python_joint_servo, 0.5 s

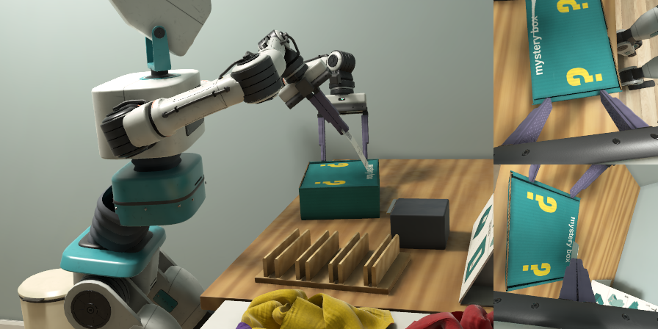R joints 108 9 -83 99 74 -93 1, 496 43 201, 58 6 -81, 81 -4 58, 0. L joints 84 53 -71 92 104 -91 -52, 491 222 90, -1 -36 -93, -100 3 0, 99. Torso joints 208. Base. Camera 558 -1783 552, -16 96 -23, 99 14 -8
right.servo_j([1.889, 0.153, -1.451, 1.735, 1.287, -1.631, 0.013])
right.gripper.move(0.000)
left.servo_j([1.471, 0.924, -1.248, 1.598, 1.811, -1.590, -0.908])
left.gripper.move(0.099)
torso.move(0.208)
base.move(0.000, 0.000, 0.000)

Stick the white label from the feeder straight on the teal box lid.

right.servo_j([1.879, 0.108, -1.452, 1.715, 1.280, -1.625, 0.026])
left.servo_j([1.460, 0.923, -1.260, 1.604, 1.793, -1.582, -0.908])
